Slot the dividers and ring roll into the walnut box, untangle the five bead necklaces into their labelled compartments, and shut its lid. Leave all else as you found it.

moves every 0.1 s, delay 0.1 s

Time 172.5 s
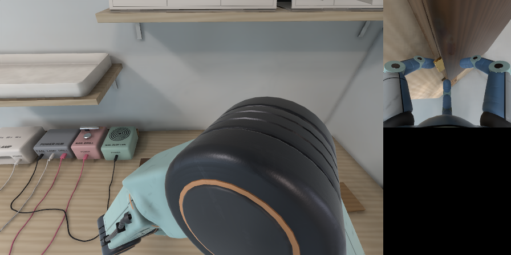C539 R491643321548571552548429552052t500467635i530517635m470517636e509529271 E492539

hold
R500497492
R500491483
R501478478
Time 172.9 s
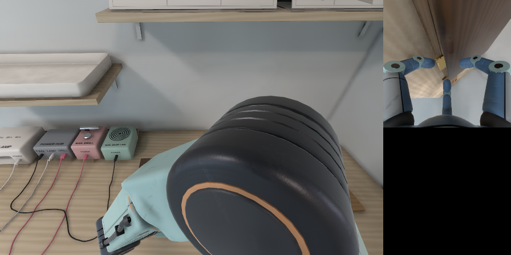C540 R491641318548571552548429552053t500466635i530517635m470517636e509528270 E492540

R501466478
R501459478
R501457478
R501461480
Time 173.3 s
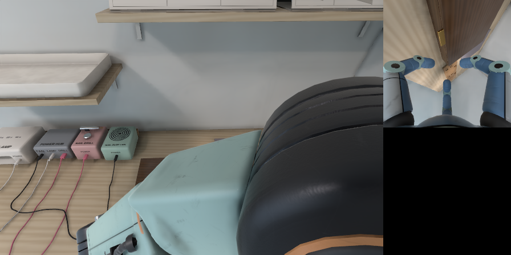C539 R491627309547571552548429552053t500466635i530517635m470517636e518521262 E492539

R500466483
R500475488
R500483491
R500488494
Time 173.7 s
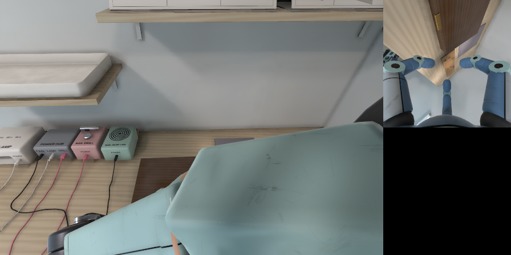C539 R491613302547571552548430552053t500466635i530517635m470517636e527516256 E492539

R500492496
R500496498
hold
hold
